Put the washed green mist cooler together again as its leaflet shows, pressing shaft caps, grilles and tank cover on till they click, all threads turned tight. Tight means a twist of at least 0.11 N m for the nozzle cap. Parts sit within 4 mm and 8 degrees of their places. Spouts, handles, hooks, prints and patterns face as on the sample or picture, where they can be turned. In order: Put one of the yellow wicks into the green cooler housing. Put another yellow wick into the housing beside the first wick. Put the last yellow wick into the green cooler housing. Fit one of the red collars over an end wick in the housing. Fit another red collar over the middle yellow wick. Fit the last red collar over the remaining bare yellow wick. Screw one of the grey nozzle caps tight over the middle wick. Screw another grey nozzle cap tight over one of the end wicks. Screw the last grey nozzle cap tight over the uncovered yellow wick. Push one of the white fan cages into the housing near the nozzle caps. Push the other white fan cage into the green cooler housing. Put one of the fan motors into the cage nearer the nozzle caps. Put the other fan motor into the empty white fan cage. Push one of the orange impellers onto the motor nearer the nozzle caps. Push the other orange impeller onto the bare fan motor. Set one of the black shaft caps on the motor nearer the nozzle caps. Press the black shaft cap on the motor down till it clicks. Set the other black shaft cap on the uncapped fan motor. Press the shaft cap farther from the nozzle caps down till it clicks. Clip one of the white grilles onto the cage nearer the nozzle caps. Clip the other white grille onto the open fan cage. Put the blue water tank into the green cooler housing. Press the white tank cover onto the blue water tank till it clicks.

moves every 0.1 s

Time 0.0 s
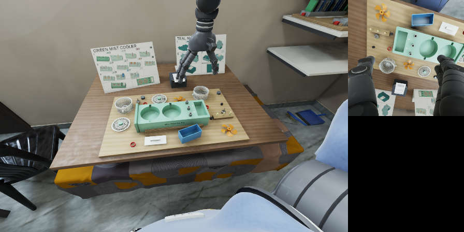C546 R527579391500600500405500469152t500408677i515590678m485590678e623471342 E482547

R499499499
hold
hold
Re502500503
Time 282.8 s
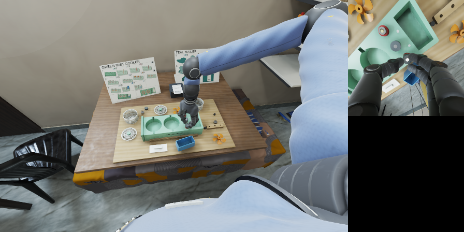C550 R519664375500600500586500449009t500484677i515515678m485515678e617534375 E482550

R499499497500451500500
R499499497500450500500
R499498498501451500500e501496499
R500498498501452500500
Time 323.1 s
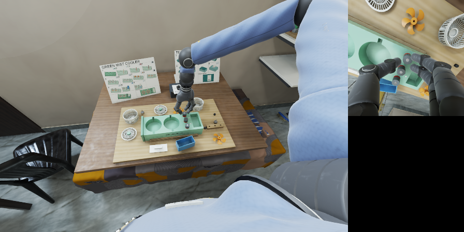C550 R515663399500600500588500548021t500477676i515521678m485521678e607522378 E482550

R500500499m500496500e508514500
Rt500504500i500495500m500496500e506512500
R500499499500501500500t500504500i500496500m500496500
R500500498
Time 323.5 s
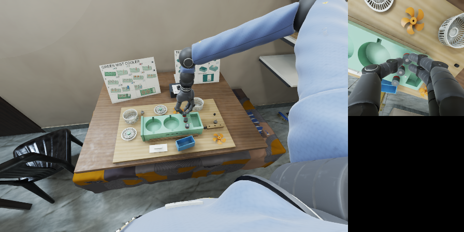C550 R515663399500600500588500548011t500482676i515515678m485516678e609526378 E482550

R499503498501501500500t500506498i500495498m500495498
R499505499501503500500t500501500i500499500m500499500
R499505499500512500500t500503499i500497499m500497499
R498505499499523500500
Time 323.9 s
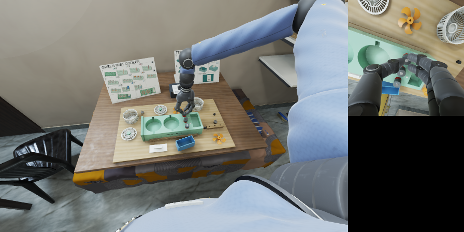C549 R516664399501600500593499536006t500486675i515513677m485515677e609527379 E482550

R498505499500536500500
R498504499500545501500e505514500
R499503499500549501500e507512499
R499503498500549501500t500501500i500500502m500495499
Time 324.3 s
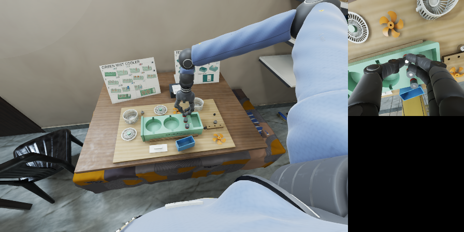C550 R516664400501600500596499472003t500487675i515508674m485516678e610531378 E482550

R499502498500550501500i500502502m500496499
R499502499500550501500m500495499e505512499
R500502499500549500500t500502499i500502502m500494498
R500502499500548500500
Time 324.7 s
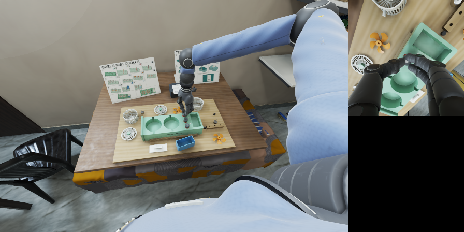C549 R516664400500600500560500420002t500487675i515507674m485516678e612535378 E482550

R500502499500546501500t500503498i500502501m500493497e502505499
R500502499500548501500t500502499i500502501
R500502499500549500500t500501500m500494498e504506499
R500502499500550500500t500502500i500502502m500493498
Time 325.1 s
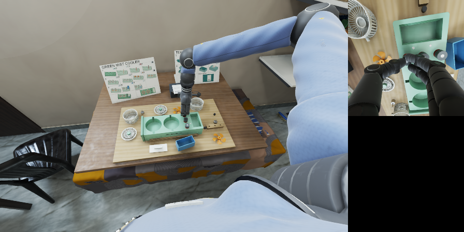C549 R516664400500600500494500400000t500489674i515506674m485516678e613536378 E482550

R500502499501550500500t500502499e504510499
R500502499501550500500
R500502499500550500500t500501500m500494498
R501502499500550500500t500499500i500503502m500495498e504509499
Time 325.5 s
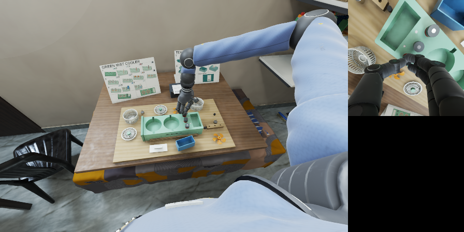C549 R517664400500600500428500430000t500489674i515506674m485516678e615540378 E482550

R501502499501549500500
R500502498501548500500i500504502
R500502497501548500500t500495502i500509504m500499500e505511498
R500502497500548500500t500495503i500512505
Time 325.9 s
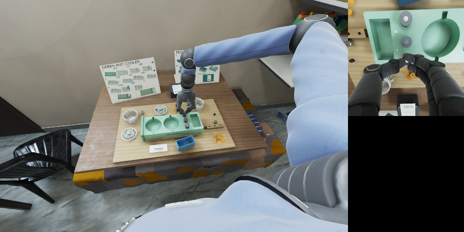C550 R517664399500600500400500504000t500488674i515506674m485515678e616542377 E482550

R500502497500548500500t500494504i500514506e502509499
R499502497500547500500i500515506
R499502497501547500500t500497502i500516507m500499500
R498503497501548500500t500501500i500517507e502509499
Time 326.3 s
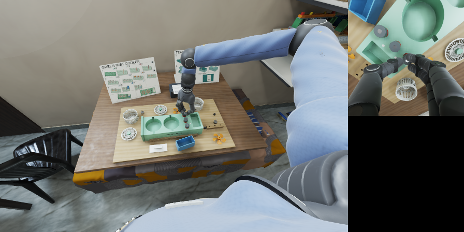C549 R517664399500600500426500568008t500482678i515508675m485516678e617546377 E482550

R498503497500548500500t500502499i500518507m500498500
R498503498500547500500i500519508
R497503499500545499500i500520508e500508502
R498499499500530499500i500521508m500497499
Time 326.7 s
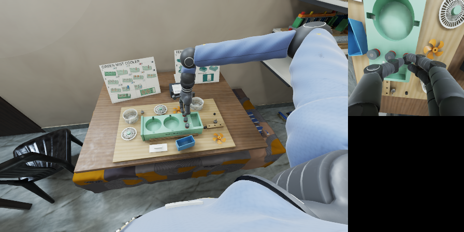C549 R516664399500600500484500599007t500484677i515511677m485515679e617549377 E482550

R498496499i500521508e502507500
R499497498500492500500i500519506e503508498
R499499499500481500500i500509502m500500499
R500498498500485500500i500491496m500501500
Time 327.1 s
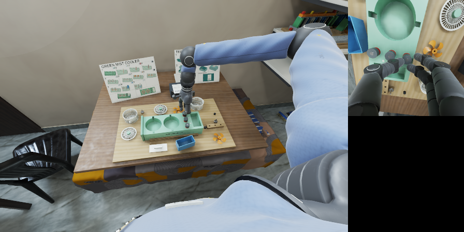C550 R516662398500600500471500596014t500484677i515529683m485513677e618549376 E482550

Ri500486495
Ri500488496
hold
hold
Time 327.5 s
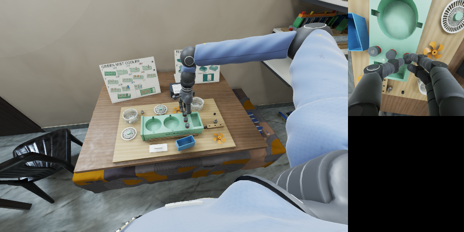C550 R516662398500600500470500595008t500484677i515515678m485514678e618549376 E482550

Re500495500
R499499499500504500500
R499498499500514500500
R499499498500520500500e502503499
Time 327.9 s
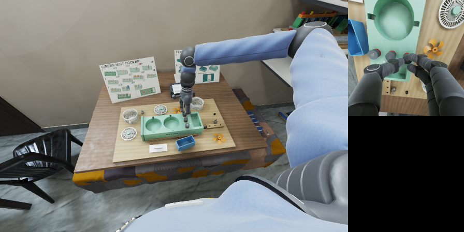C550 R517662398500600500483500598008t500484677i515515678m485514678e618548376 E482550

R499499499501516500500
R499498499500511500500
R499498499500509500500e503509499
R499499499500508500500e504522499
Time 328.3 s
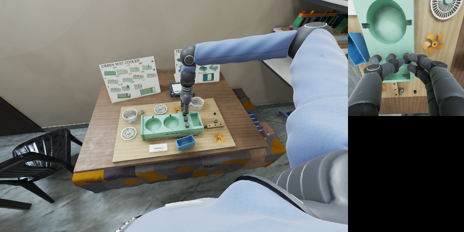C550 R516661398500600500498500600008t500484677i515515678m485514678e618548376 E482550

R499500499500505500500e506539496
R500500499500503500500e507535495
Re504516497
hold
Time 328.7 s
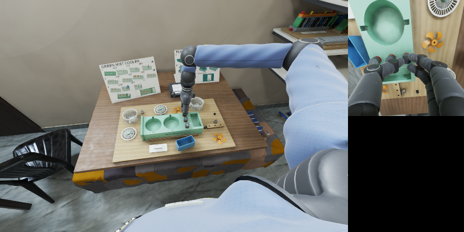C550 R516662398499600500504500600008t500484677i515515678m485514678e620560375 E482550

R499498498
hold
hold
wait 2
R499499499500499500500t500496500i500504500m500505500
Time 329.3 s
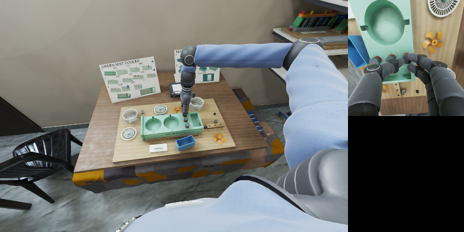C550 R516662398500600500504500600008t500484677i515515678m485514678e620560375 E482550

Rt500492500i500508500m500509500e501492500
R499498499500499500500
R499497499500499500500e499490501
R499499498500499500500e499490501
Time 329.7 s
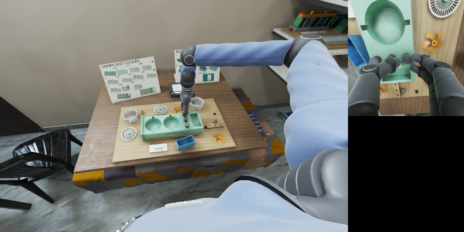C550 R516662398500600500502501600023t500476677i515522678m485522678e619556375 E482550

R500498498500498500500e499490501
R499499498
R499498499501497500500e500490501
R500499499501489500500
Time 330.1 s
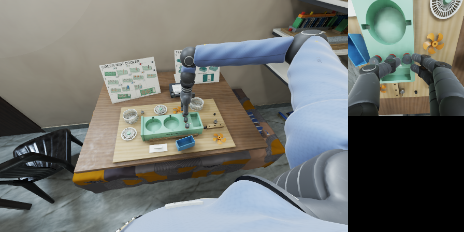C550 R516663398500600500499500600024t500476677i515523678m485523678e618552376 E482550

R500498499500478500500e497470501
R500499499499469500500e494464502
R500496499500462500500
R500497499500459500500e500489500
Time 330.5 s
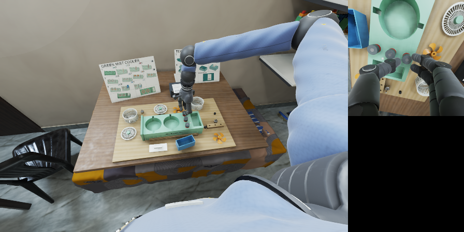C550 R516661398500600500457500590024t500476677i515523678m485523678e616540377 E482550

R502500499500456500500
R501498501500453500500
R500499500500453500500e499494500
R499498500500453500500
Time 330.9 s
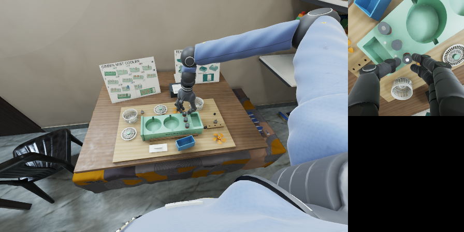C550 R517662399500600499410500544024t500476677i515523678m485523678e615538377 E482550

R499498500500452500500
R500498500500452500500e498494500
R500499500500452500500
R498498500500453500500e496493501
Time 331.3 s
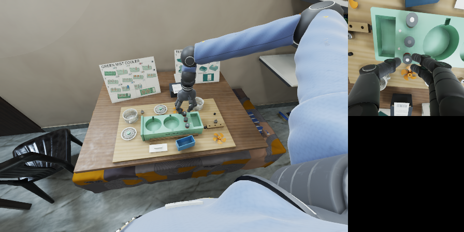C550 R517662399500600499403500474024t500476677i515523678m485523678e614535377 E482550

R498498500500453499500
R498498500500455499500
R499499499500454500500
R499499499500453500500
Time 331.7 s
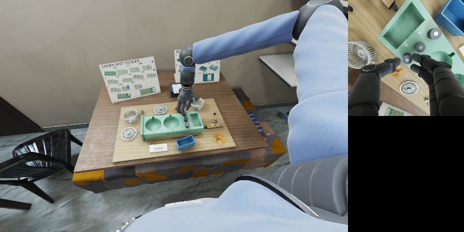C550 R517662400501600499443500418024t500476677i515523678m485523678e612532377 E482550

R498499499500451500500
R497498499500450500500
R497498499500451500500e499492500
R498498499500451500500
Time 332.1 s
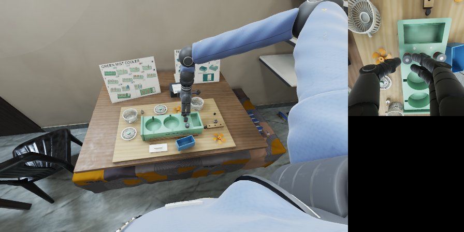C550 R516662400501600500513500401024t500476677i515523678m485523678e611530378 E482550

R498498498500450500500
R498499498500451500500e498493500
R499499498500451500500
R499498498500451500500e497492500
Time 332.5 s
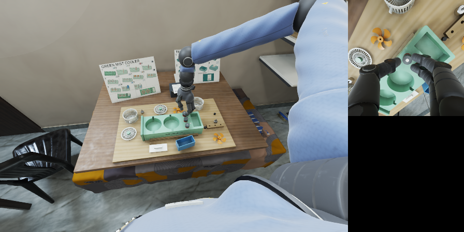C550 R516662400501600500577500436024t500476677i515523678m485523678e609526378 E482550

R499499497500450500500
R498498497500451500500e499490499
R499498497500451500500
R499498497500450500500
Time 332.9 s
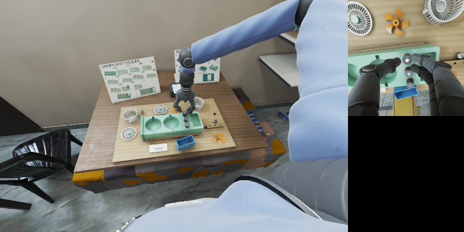C550 R515662399500600501600500505024t500476677i515523678m485523678e607522378 E482550

R500499497500450500500e499491499
R500498498500451500500
R500498498500451500500
R500499498500461500500
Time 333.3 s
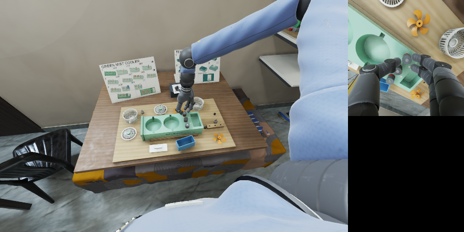C550 R516662399500600501570500572024t500476677i515523678m485523678e606518378 E482550

R500499498500482500500
Re505509500
R499498499500500500500e508514500
Re507511500
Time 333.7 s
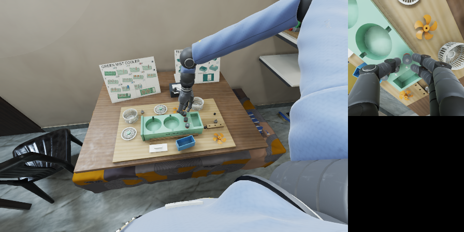C550 R516662398499600500557500582024t500476677i515523678m485523678e607520377 E482550

hold
R500499498
hold
hold
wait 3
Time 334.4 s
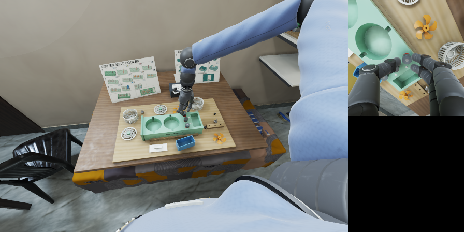C550 R516662398499600500557500582024t500476677i515523678m485523678e607521377 E482550

hold
Rt500506500i500495500m500496500e504508500
Re506512500
Rt500506500i500495500m500496500e506513500
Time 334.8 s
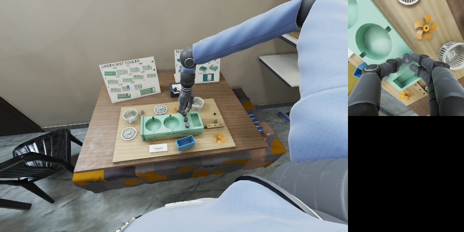C550 R516662398499600500557500582016t500481677i515519678m485520678e609523377 E482550

R500499499t500504500i500495500m500495500e505512500
R500500498500501500500e504510500
R499500498t500503499i500498499m500499500
R499502499500501500500t500501500i500499500m500498500
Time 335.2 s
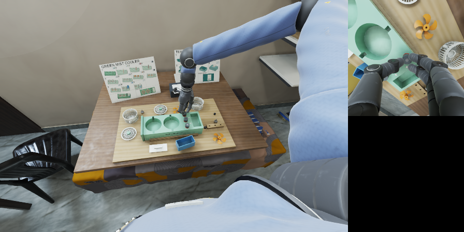C550 R516663398499600500558500581009t500485676i515516678m485516678e610526377 E482550

R499505499500503500500i500498500
R499504499500511500500t500499500i500498500
R499502499500522500500
R499502499500534500500
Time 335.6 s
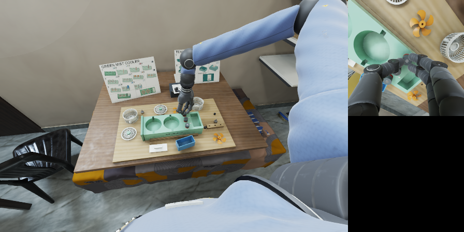C550 R516664399499600500571500571008t500485676i515516678m485516678e610528378 E482550

R499501499500544500500e501511501
R499501500500549500500i500498499m500499500
R499502500500549500500t500499501
R499501500500549500500m500498500e503511500
